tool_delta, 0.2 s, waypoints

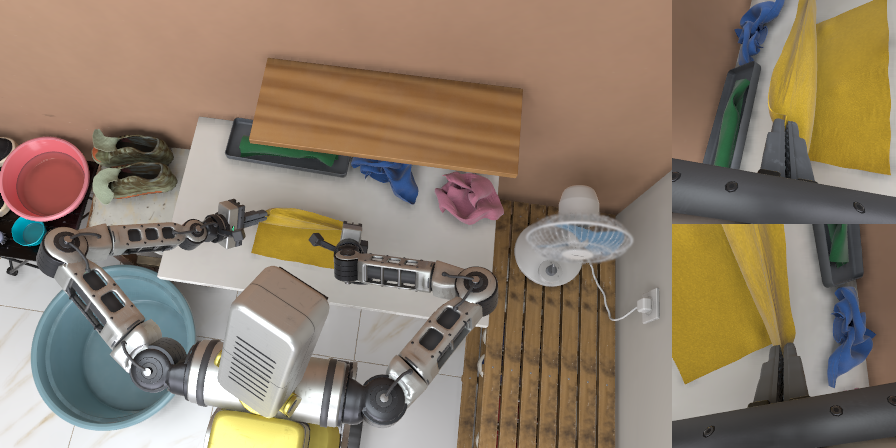R 6 1457 491, 3 77 64, 17 -64 75, 3. L -221 1439 530, 69 57 44, -16 71 -68, 2. Base. Camera 2320, -2 94 33, 100 2 0

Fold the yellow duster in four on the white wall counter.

R500517504502500500502 L495477506498500499502 B500500500
